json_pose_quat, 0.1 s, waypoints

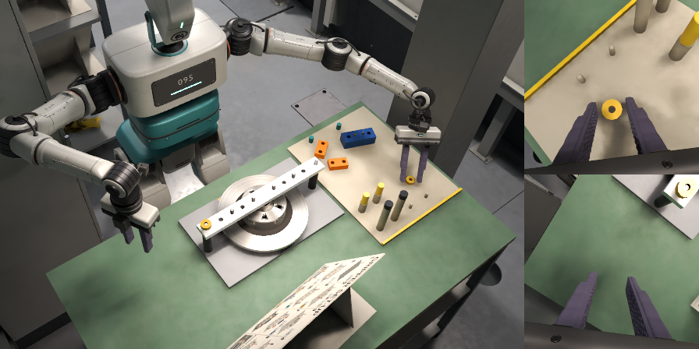R 484 -330 213, 0 0 -100, 87 50 0, 44. L 627 523 30, 41 -28 -87, -57 -82 0, 42. Base. Camera 1218 -507 1414, -49 37 -79, 56 83 3
{"right": {"position": [0.484, -0.330, 0.213], "rotation": [0.000, 0.501, 0.866, 0.000], "gripper": 0.044}, "left": {"position": [0.627, 0.523, 0.030], "rotation": [0.077, 0.922, -0.291, 0.245], "gripper": 0.042}, "base": [0.000, 0.000, 0.000]}

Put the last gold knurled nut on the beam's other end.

{"right": {"position": [0.484, -0.331, 0.214], "rotation": [-0.001, 0.502, 0.865, 0.000]}, "left": {"position": [0.627, 0.523, 0.029], "rotation": [0.078, 0.919, -0.294, 0.249], "gripper": 0.002}}
